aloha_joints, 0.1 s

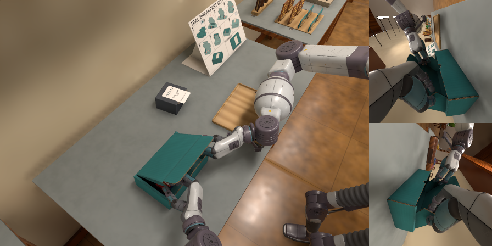R joints 77 44 -80 126 -19 -65 10, 706 -59 126, 87 -36 -34, 41 91 10, 0, tips 22 50 151, 31 67 152, 6 69 153. L joints 48 39 -22 103 102 -45 -121, 773 139 124, 83 -41 -38, 36 91 -19, 7, tips 21 -43 152, 31 -72 154, 6 -69 151. Torso joints 445. Base. Camera 663 499 942, 11 -61 -79, -98 -18 1
[0.846, 0.686, -0.389, 1.791, 1.772, -0.789, -2.118, 0.06, 0.021, -0.043, 0.152, 0.031, -0.072, 0.154, 0.006, -0.069, 0.151, 1.350, 0.767, -1.400, 2.202, -0.332, -1.132, 0.167, 0.00, 0.022, 0.050, 0.151, 0.031, 0.067, 0.152, 0.006, 0.069, 0.153, 0.445, 0.000, 0.000, 0.000]

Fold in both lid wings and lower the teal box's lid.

[0.900, 0.738, -0.405, 1.775, 1.826, -0.914, -2.051, 0.15, 0.022, -0.037, 0.153, 0.031, -0.079, 0.155, 0.006, -0.077, 0.153, 1.351, 0.765, -1.402, 2.197, -0.330, -1.133, 0.162, 0.00, 0.025, 0.075, 0.140, 0.030, 0.052, 0.145, 0.006, 0.064, 0.150, 0.445, 0.000, 0.000, 0.000]
